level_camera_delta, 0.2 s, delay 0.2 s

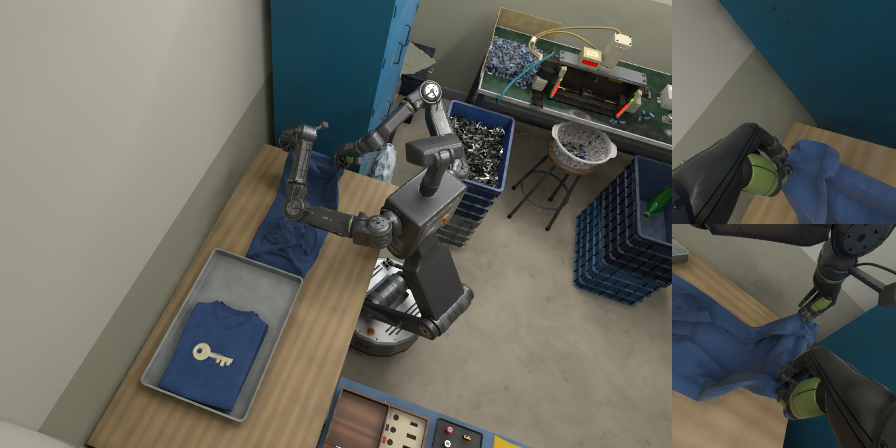R 165 1484 1228, 1 100 0, -92 1 38, 0, tips 17 45 122, 22 61 126, 4 57 125, -13 52 121, -28 54 109. L -45 1482 1309, 0 100 0, 60 0 -80, 0, tips 16 -44 122, 19 -59 126, 4 -58 126, -13 -52 121, -27 -53 109. Base. Camera 2490, 8 84 53, 100 -9 0

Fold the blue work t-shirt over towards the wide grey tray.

R501500501500500500500t502524488i499480492m500492496r500500500l500501500 L501500501500500500500t503475487i500520492m500510496r500499500l500500500 B479544500
